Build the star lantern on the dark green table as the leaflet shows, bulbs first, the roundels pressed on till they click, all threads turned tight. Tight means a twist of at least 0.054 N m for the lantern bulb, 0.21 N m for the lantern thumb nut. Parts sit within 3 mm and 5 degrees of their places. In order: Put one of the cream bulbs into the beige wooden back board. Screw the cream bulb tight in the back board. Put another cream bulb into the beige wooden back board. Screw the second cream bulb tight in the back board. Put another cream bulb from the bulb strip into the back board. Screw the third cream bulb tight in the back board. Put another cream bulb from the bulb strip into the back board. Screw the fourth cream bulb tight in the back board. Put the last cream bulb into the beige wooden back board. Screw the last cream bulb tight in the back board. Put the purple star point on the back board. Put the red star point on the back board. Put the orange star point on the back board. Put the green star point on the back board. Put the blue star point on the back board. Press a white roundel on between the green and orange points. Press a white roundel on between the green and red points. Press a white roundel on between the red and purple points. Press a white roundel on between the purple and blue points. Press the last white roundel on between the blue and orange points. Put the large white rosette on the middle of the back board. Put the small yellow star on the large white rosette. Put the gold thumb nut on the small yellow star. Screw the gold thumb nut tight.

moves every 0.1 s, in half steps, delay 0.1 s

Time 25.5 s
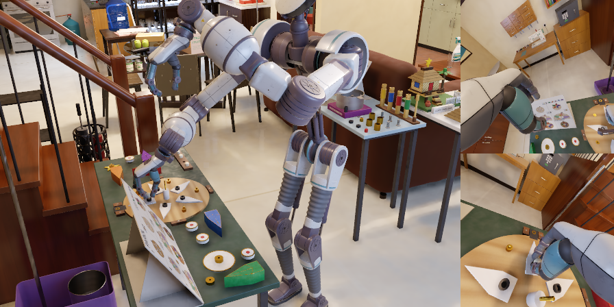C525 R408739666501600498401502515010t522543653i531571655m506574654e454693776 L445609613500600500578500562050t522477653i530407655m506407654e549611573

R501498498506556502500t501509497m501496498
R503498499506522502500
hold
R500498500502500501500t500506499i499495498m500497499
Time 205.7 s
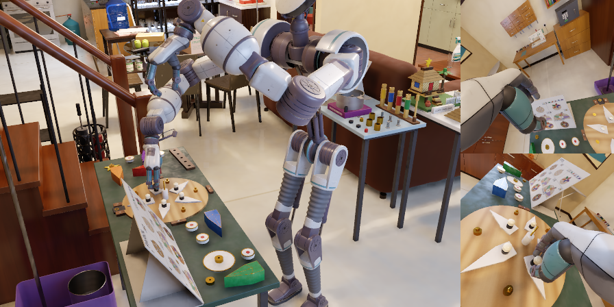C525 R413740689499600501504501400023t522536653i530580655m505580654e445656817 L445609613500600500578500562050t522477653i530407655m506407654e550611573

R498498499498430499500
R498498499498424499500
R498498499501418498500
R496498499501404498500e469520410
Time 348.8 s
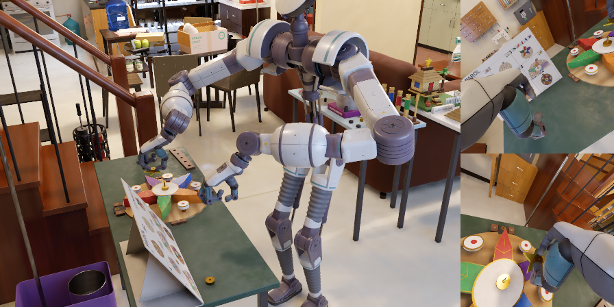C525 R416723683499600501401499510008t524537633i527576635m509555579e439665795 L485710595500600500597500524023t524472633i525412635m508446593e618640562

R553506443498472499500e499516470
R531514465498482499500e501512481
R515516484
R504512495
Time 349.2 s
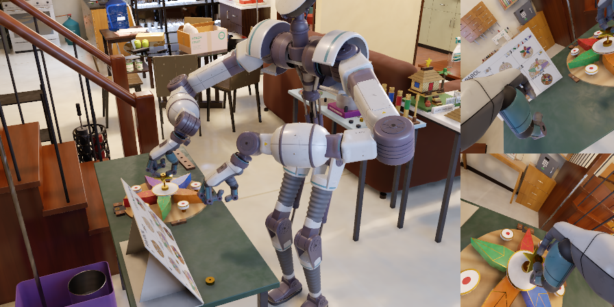C525 R424725675499600500400499496008t524537633i527576635m509555579e439668790 L485710595500600500597500524023t524472633i525412635m508446593e618640562

R500506500
R500504500
hold
hold
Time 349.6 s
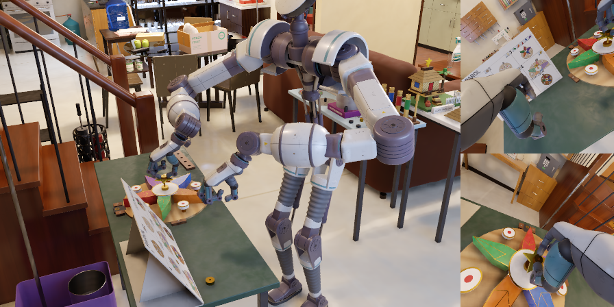C525 R424726675500600500400500496008t524537633i527576635m509555579e440668790 L485710595500600500597500524023t524472633i525412635m508446593e618640562

hold
R501500498500490500500
R499502497500484500500
R498508499500488500500
R500514500
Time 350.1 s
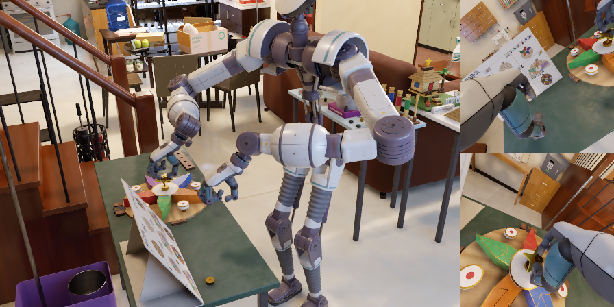C525 R424726674500600500401500489008t524537633i527576635m509555579e440667792 L485710595500600500597500524023t524472633i525412635m508446593e618640562

R500514500
R500508500
hold
hold
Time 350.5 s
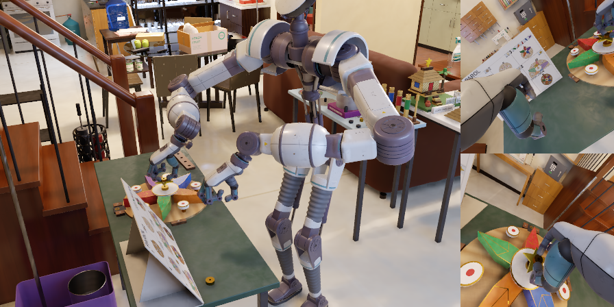C525 R424729674500600500401500488008t524537633i527576635m509555579e440668792 L485710595500600500597500524023t524472633i525412635m508446593e618640562

R500500500
hold
R500502500
R500514500
R500524500
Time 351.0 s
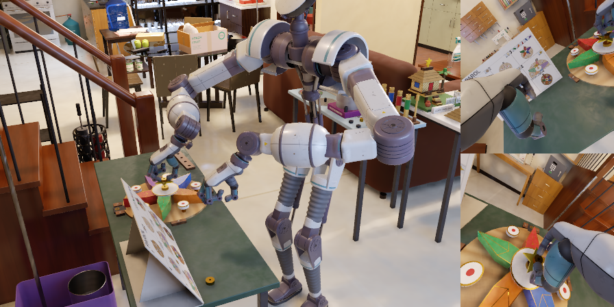C525 R424730674500600500401500488008t524537633i527576635m509555579e440668792 L485710595500600500597500524023t524472633i525412635m508446593e618640562

R500526500
R500520500
R500512500
R501506498
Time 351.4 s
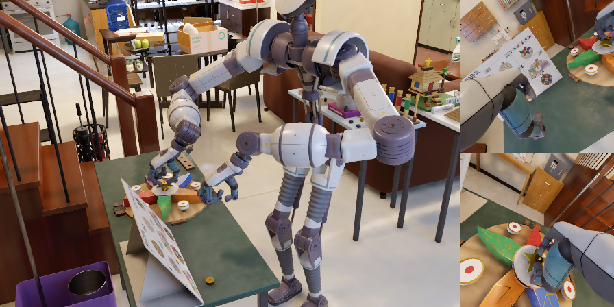C525 R424734674500600500401500488008t524537633i527576635m509555579e441670792 L485710595500600500597500524023t524472633i525412635m508446593e618640562

hold
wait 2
R500498500t500502500i500497499
Rt500499500i500499500
R500498500i500501500
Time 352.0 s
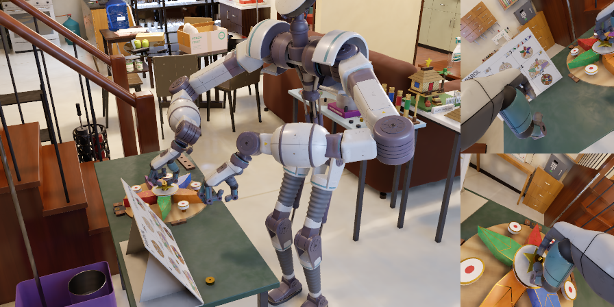C525 R424734674500600500401500488009t524536633i527576635m509555579e441670792 L485710595500600500597500524023t524472633i525412635m508446593e618640562

R500498500
R500496500t500499500i500501500
R500494500i500501500
R500488500t500494501i499505499m500500501e494488500
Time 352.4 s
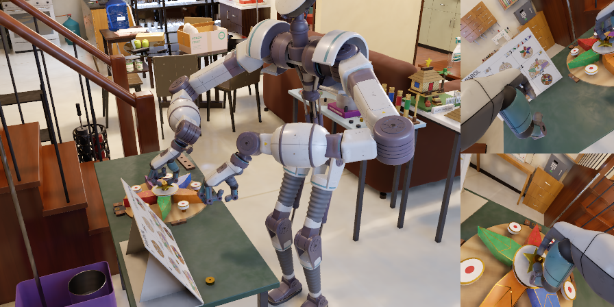C525 R424734674500600500401500488011t524535633i527578636m509555579e441670792 L485710595500600500597500524023t524472633i525412635m508446593e618640562

R500476500t500496500i499507499m500499507
R500458500t500498500i499505500m500498509
R499450502t500501499m500499509
R499450502t500502500m499501507
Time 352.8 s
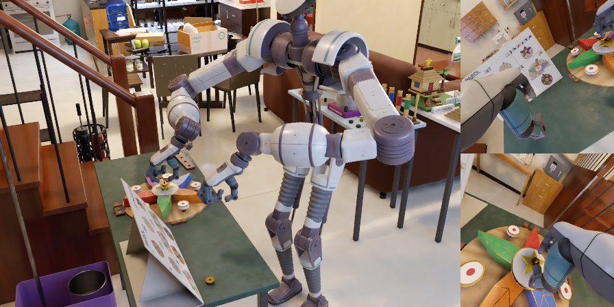C525 R424727674500600500401500488017t524531633i526584635m509553586e440667792 L485710595500600500597500524023t524472633i525412635m508446593e618640562

R500456500
R500472500m500501503
R500484500
R500494500m500500501
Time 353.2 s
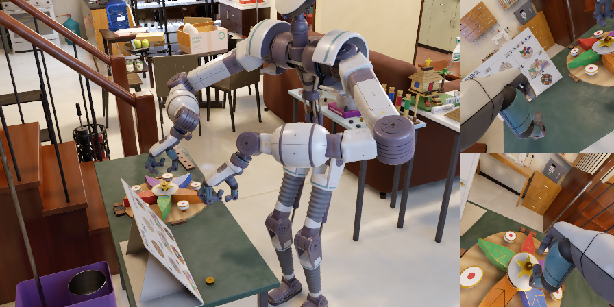C525 R424719674500600500401500488016t524532633i525584635m509555592e439665792 L485710595500600500597500524023t524472633i525412635m508446593e618640562

hold
hold
R499498514t500498500i500502500
R498498532t500495500i499505500
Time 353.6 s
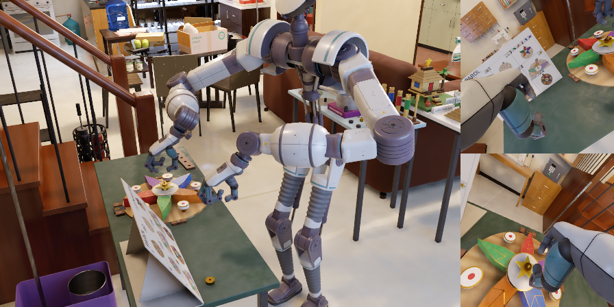C525 R424719674500600500401500488016t524533633i525584635m508555593e439664793 L485710595500600500597500524023t524472633i525412635m508446593e618640562

R498496555500496500500e505468558
R496494576501494498500e509454581
R492490600501494498500e519438604
R495490616500492500500e531424622
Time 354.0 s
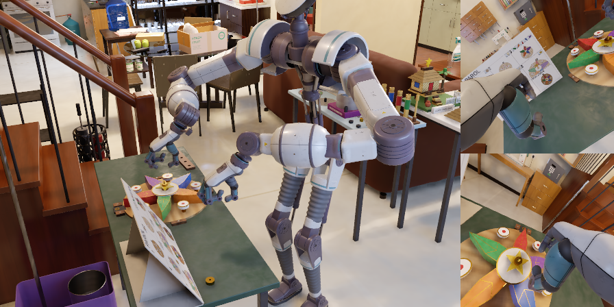C525 R424718688500600500401500485023t524528633i525589635m508555593e441655810 L485710595500600500597500524023t524472633i525412635m508446593e618640562

R495490627498492499500e543408631
R494490629499490497500e549394625
R494490629501490498500
R494490629500490500500
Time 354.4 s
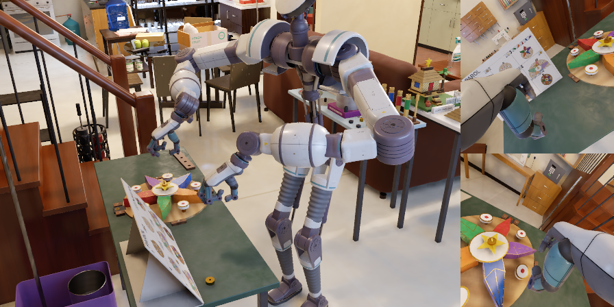C525 R422715715500600500402500479023t524528633i525589635m508555593e451634836 L485710595500600500597500524023t524472633i525412635m508446593e618640562

R492490628500490500500
R491488630499490497500
R494490629499490497500
R494490624499492497500
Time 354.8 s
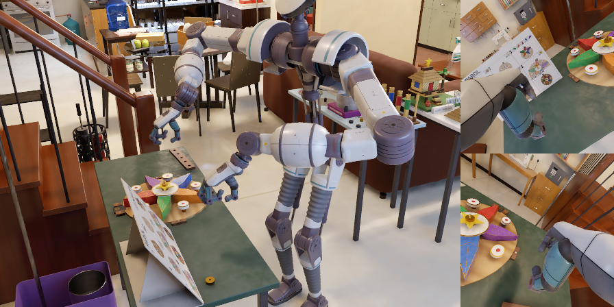C525 R421713743500600500404500471023t524528633i525589635m508555593e467605854 L485710595500600500597500524023t524472633i525412635m508446593e618640562

R494492612501494498500e568396535
R493492594500494500500e559418525
R494494569e543446515
R497496546501498498500e529466509
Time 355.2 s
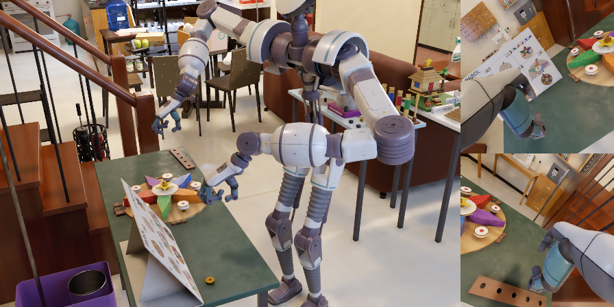C525 R420711765499600500406500467023t524528633i525589635m508555593e479587860 L485710595500600500597500524023t524472633i525412635m508446593e618640562

R499500525e515482506
R497498512500500500500e507490503
R498500506
hold
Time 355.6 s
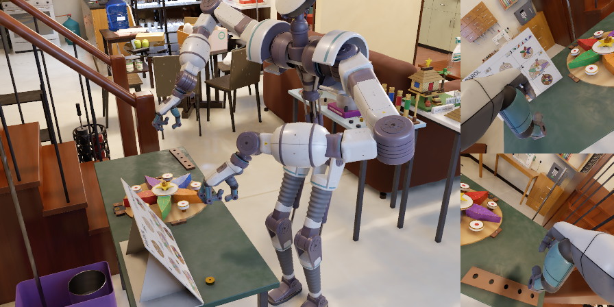C525 R420710770500600500406500466023t524528633i525589635m508555593e482584861 L485710595500600500597500524023t524472633i525412635m508446593e618640562

hold
hold
Lt500501501i500498502m500500501
Lt501507509i499490512m499499514
Lt501520518i501475519m498487538
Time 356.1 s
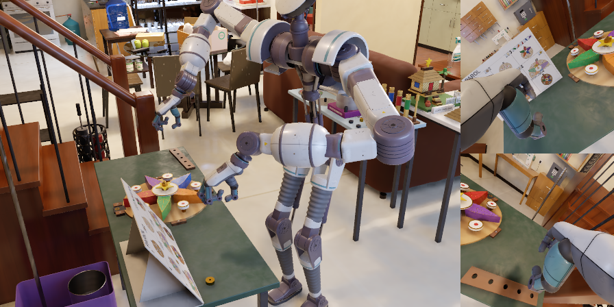C525 R419710770500600500406500466023t524528633i525589635m508555593e482584861 L485710595500600500597500524026t524474636i525408639m508446596e618640562

Lt501533517i502468515m498452556
Lt498533510i505474507m498429546
Li505487501m499438523
Lt497509499i503495500m500471503
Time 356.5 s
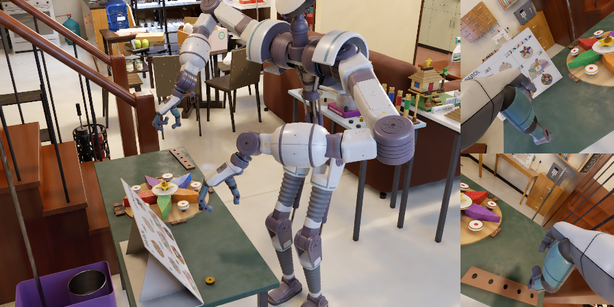C525 R419710770500600500406500466023t524528633i525589635m508555593e482584860 L485710595500600500597500524113t523510653i529373654m506381655e618640562

Lt498504499i501497499m500488499
hold
hold
hold
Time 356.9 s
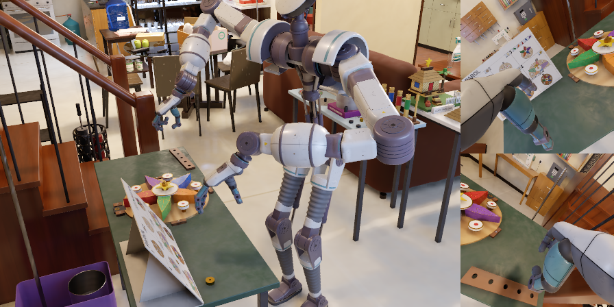C525 R419710770500600500406500466023t524528633i525589635m508555593e482584861 L485710595500600500597500524119t522514652i530374655m505370654e618640562

L499500497500498500500
L491498486499496502500
L479494466497494503500e493512502
L467492442495490502500e489526506
R500500500 L462492418495484502500e486536509
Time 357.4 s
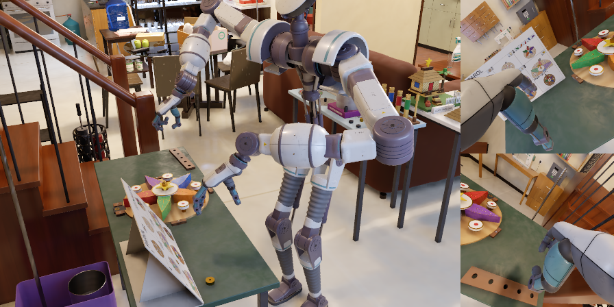C525 R420710770500600500406500466023t524528633i525589635m508555593e482584860 L481709590499600499596501528119t522514652i530374655m505370654e616643562

R500500500 L461488398497480503500e485540511
L467494388497476501500e484548513
L476496383499474502500e485552516
L488502383499474502500e489550517
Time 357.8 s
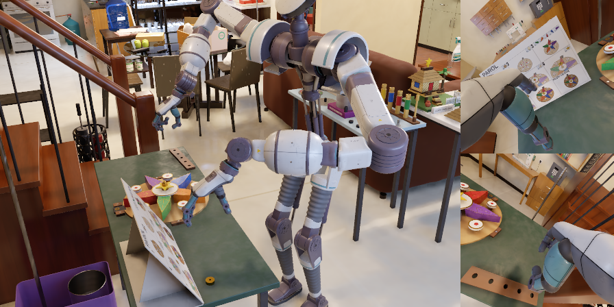C525 R420710770500600500406500466023t524528633i525589635m508555593e482584861 L474707568499600497591502542119t522514652i529374655m505370654e613652565

L502510393500476500500e493548519
L509514407503478499500e495544517
L514516428503482499500e496536516
L513514451501486498500e498524510
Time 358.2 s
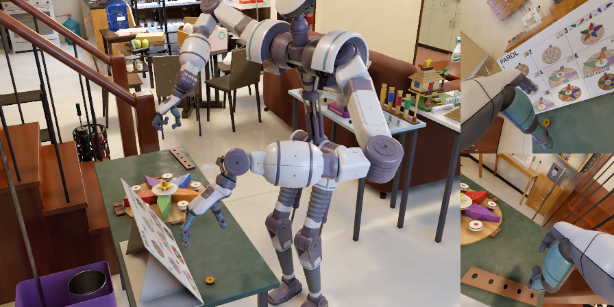C525 R420710770500600500406500466023t524528633i525589635m508555593e482584860 L474709547499600500582500557119t522514652i529374655m505370654e612661569

L505504476e498510506
hold
L501500498
hold
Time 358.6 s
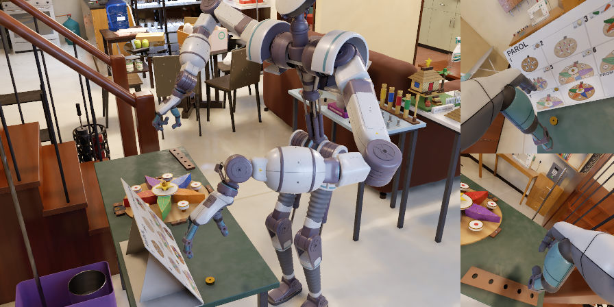C525 R420710770500600500406500466023t524528633i525589635m508555593e482584861 L475710542500600500580500560119t522514652i529374655m505370654e611662569

hold
hold
L500514500t500498501i500499500m500502500
L502532501t500495501i500503500m500505500
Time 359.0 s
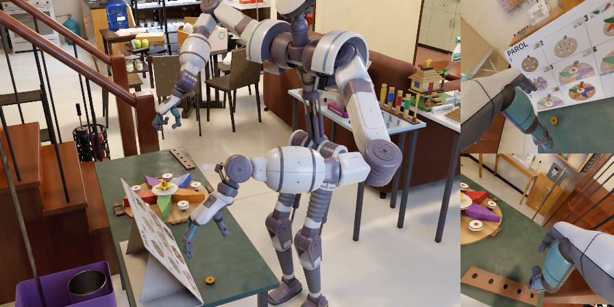C525 R420710770500600500406500466023t524528633i525589635m508555593e482584861 L475711542500600500580500560119t522514652i529374655m505370654e611663570

L502548501t500492501i500506500m500508500
L503556499t500490501i500509500m500510500
L503560499t500488501i500510500m500511500
L503560499i500510500m500511500
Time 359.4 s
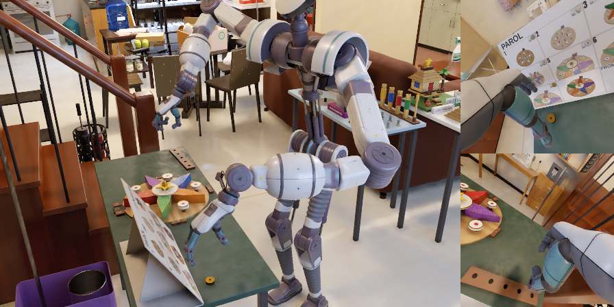C525 R420710770500600500406500466023t524528633i525589635m508555593e482584861 L476721542500600500580500560105t522506653i529382655m506379654e612667572

L503560499i500510500m500511500
L503558499t500498498i500510500m500511500
L502554501t500495499i500510500m500511500
L500544500t500492500i501510500m500511500e498512506
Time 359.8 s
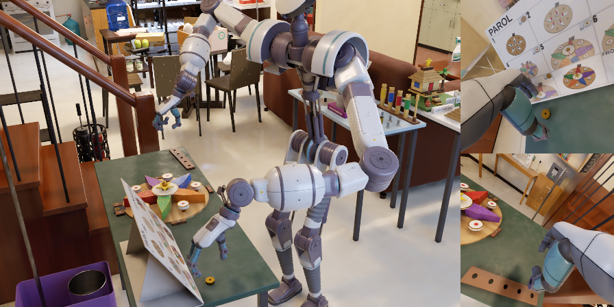C525 R420710770500600500406500466023t524528633i525589635m508555593e482584861 L476734542500600500580500560083t522497653i529395655m506393654e611672574

L500530500t499490500i501511500m500511500
L502518501t499489500i500511500m500511500
L500506500t500489500i500505500m500505500
L500504500t500489500i500504500m500505500
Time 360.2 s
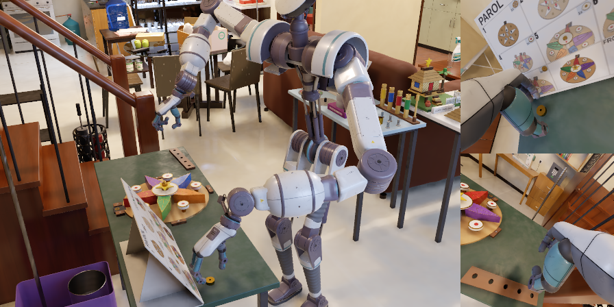C525 R420710770500600500406500466023t524528633i525589635m508555593e482584860 L476740542500600500580500560058t521485653i530408655m506407654e611673575

Lt500495500m501500500
Lt500499500i500504499m500503500
Lt500500499i500500499m500501500
Lt500496500i500499500
L500502500t500497500i500501500
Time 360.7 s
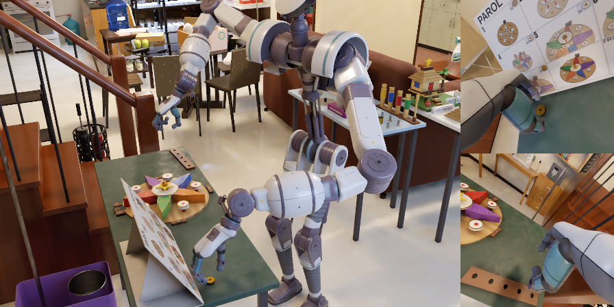C525 R420710770500600500406500466023t524528633i525589635m508555593e482584860 L476740542500600500580500560048t521479653i530411654m506410654e611673575

L498514499t500499500i500500501m500501500
L497526501t500497500i500504500m500504500
L498528499t500495500
L499518497
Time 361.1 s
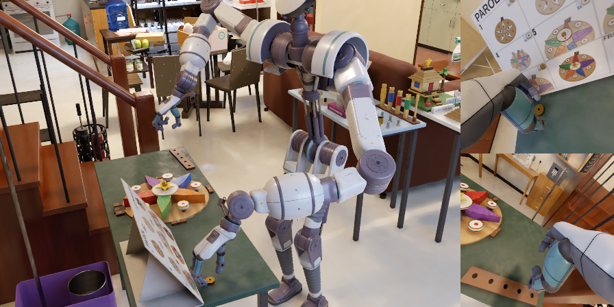C525 R420710770500600500406500466023t524528633i525589635m508555593e482584860 L476744542500600500580500560043t521475653i530413655m506412654e610675576

L500510500t500499500m499500500
L502506501t500495499i500504499m500502499
Lt500499500i499500500m500501500
Lt500498500i500501500
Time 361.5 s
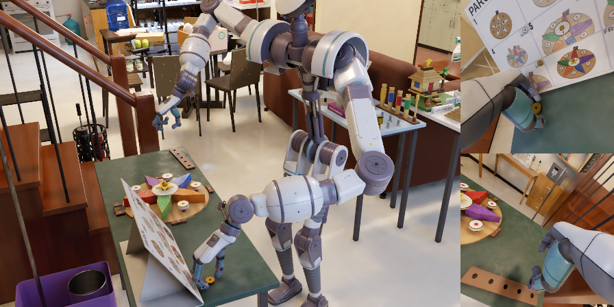C525 R420710770500600500406500466023t524528633i525589635m508555593e482584860 L476746542500600500580500560035t522470653i530416654m506414654e610676576

Lt500494499i500503499m500502500
Lt500500501i500499500m500499500
Lt500500501i500500501m500501500
L500500500500498500500t500499501i500502501m500504501
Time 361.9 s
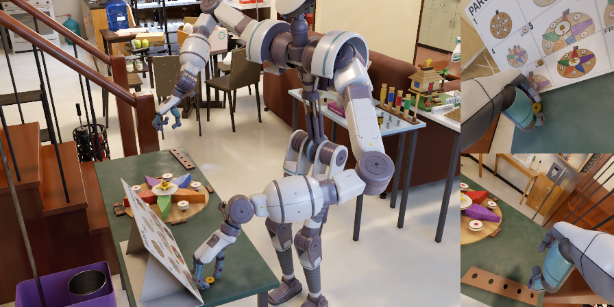C525 R420710770500600500406500466023t524528633i525589635m508555593e482584860 L476746542500600500580500560033t522469653i530416654m506415654e610676576

Lt500494500m500504500
Li500506500m500505500
Lt500494500i500506500m500506500
Lt500495500i500506500
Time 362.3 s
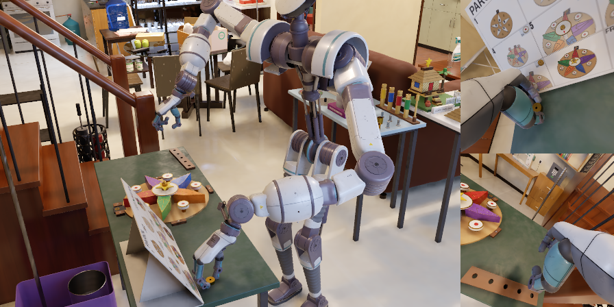C525 R420710770500600500406500466023t524528633i525589635m508555593e482584860 L476746541500600500579500561023t522464654i530421655m506420655e610676576

Lt500497499i500503499m500500499
Lt500490497i500506498m500501498
Lt501484495i500509497m500504498
Lt501482494i500511496m500506498
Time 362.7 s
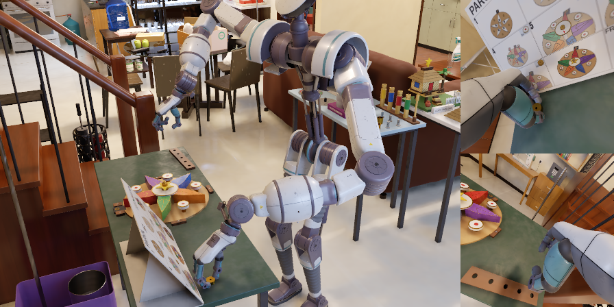C525 R420710770500600500406500466023t524528633i525589635m508555593e482584860 L476746542500600500579500561020t521462653i530422655m505420654e610676576

Li499512496m501507498
hold
hold
L499484502t502483496
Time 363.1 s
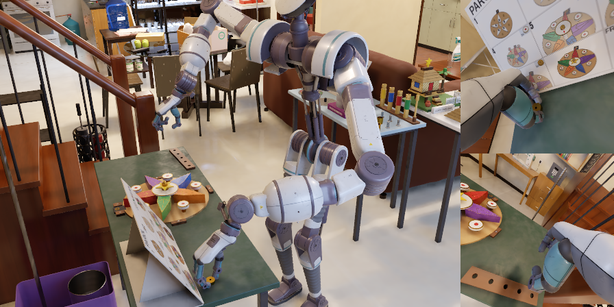C525 R420710770500600500406500466023t524528633i525589635m508555593e482584860 L476746542500600500579500561019t521461653i530423654m506421654e610676576

L497470507
L490456526
L480454550500498500500
L469454578500494500500e478502502
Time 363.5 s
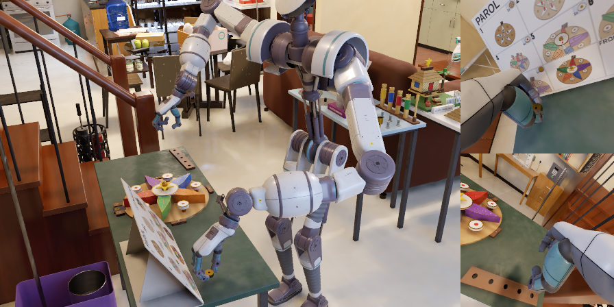C525 R420710770500600500406500466023t524528633i525589635m508555593e482584860 L474738547499600500579501562019t521461653i530423654m506421654e610675576

L460462600501494498500e465510508
L455470613501494498500e454522514
L453476619501492498500e446530522
L453480619500492500500e438530525
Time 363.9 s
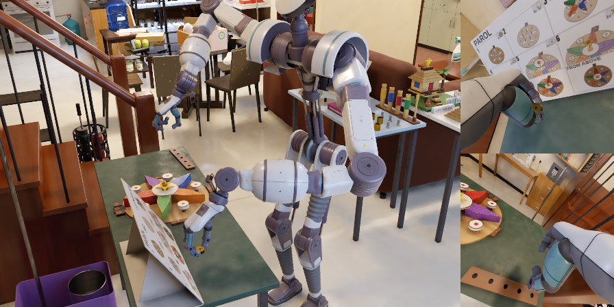C525 R420711770500600500406500466023t524528633i525589635m508555593e481584860 L465731570500600500575500566019t521461653i530423654m506421654e601679579

L451478618498492499500e432528529
L455484620501492498500e427532533
L452482621501492498500e422530538
L453484619501492498500e418528543
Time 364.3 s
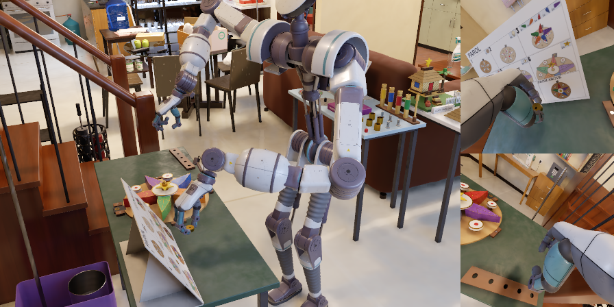C525 R420710770500600500406500466023t524528633i525589635m508555593e482584860 L455727596500600500571500571019t521461653i530423654m506421654e587685586

L451480618498492499500e415524546
L453482619498492499500e413524551
L452482621500492500500e411522557
L453480619500492500500e411516562
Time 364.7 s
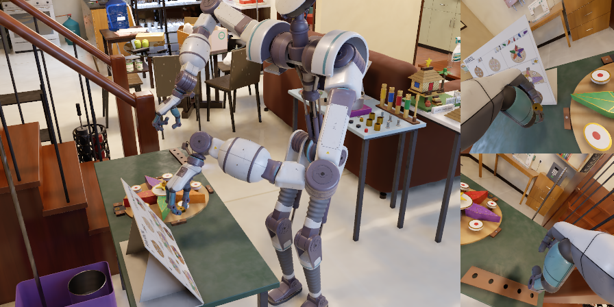C525 R420710770500600500406500466023t524528633i525589635m508555593e482584860 L445723621499600500566500575019t521461653i530423654m506421654e568691597

L455482620501492498500e410512565
L453482619501492498500t503483495e412510570
L455484620498494499500e414508576
L454484617498494499500e417502579
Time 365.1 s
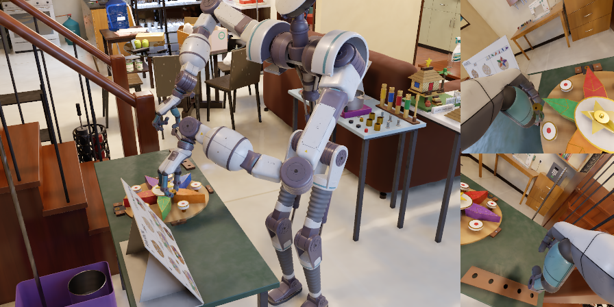C525 R420710770500600500406500466023t524528633i525589635m508555593e482584860 L435719647500600500562500579019t522461653i530423654m506421654e550693612

L455488613500494500500e421500580
L459494602500494500500e434498575
L469502584e449500564
L480510557500498500500e470502544
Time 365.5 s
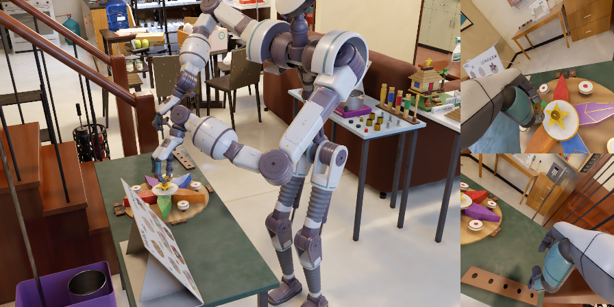C525 R419710770500600500406500466023t524528633i525589635m508555593e482584861 L426718669500600500559500581019t522461653i530423654m506421654e535693627

L490518530e488506525
L496516511e497504512
L499510502
L500506500
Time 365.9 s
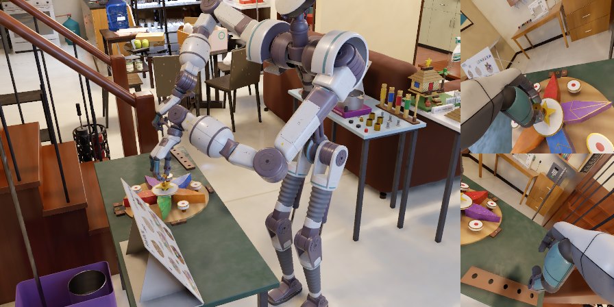C525 R420710770500600500406500466023t524528633i525589635m508555593e482584860 L425721673500600500558500581019t522461653i530423654m506421654e533694631

L500504500
hold
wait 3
L500500500
L497504501
